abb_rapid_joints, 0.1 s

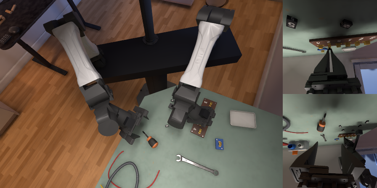R joints 18 19 100 24 58 -23, 469 -90 115, 32 66 -68, -81 56 16, 75. L joints 31 37 90 49 138 85, 473 164 32, 43 61 -66, -82 57 -1, 5. Camera 610 -7 738, -41 -10 -90, 10 98 -16
T_ROB_R: MoveAbsJ [17.8,19.4,99.8,24.1,58.2,-22.7], vmax, fine, tool0;
T_ROB_R: g_MoveTo 74.6;
T_ROB_L: MoveAbsJ [31.3,37.0,89.9,48.7,138.4,84.5], vmax, fine, tool0;
T_ROB_L: g_MoveTo 5.0;

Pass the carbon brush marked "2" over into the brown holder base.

T_ROB_L: g_MoveTo 20.0;
